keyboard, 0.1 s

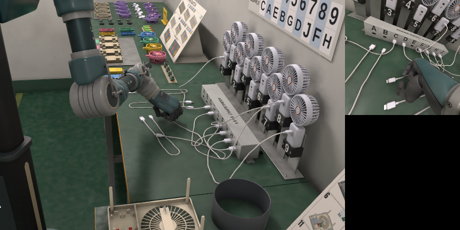R 12 662 1102, 2 97 23, 99 0 -11, 6, tips 18 32 106, 18 62 108, 6 43 74, -10 40 66, -22 39 59. Base. Camera 1470, 2 51 86, 100 -4 0

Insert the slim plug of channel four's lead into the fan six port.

> r2 s2 q7
